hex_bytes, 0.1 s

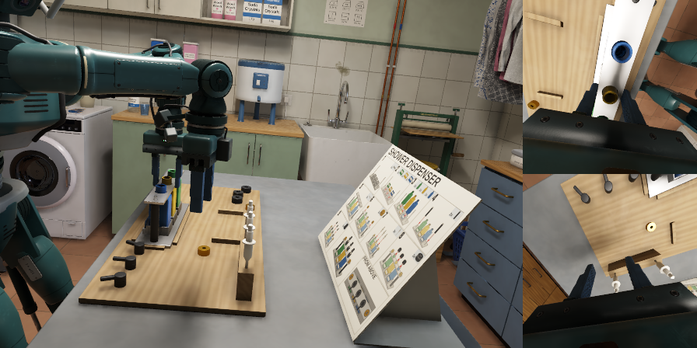R -82 243 690, 0 100 0, 12 0 99, 55. L -202 304 972, 0 100 0, -100 0 -2, 41. Base. Camera 426, 3 26 97, 99 -10 0

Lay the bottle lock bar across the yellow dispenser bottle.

80080080080080080080B7FA803814800800800B67800800800
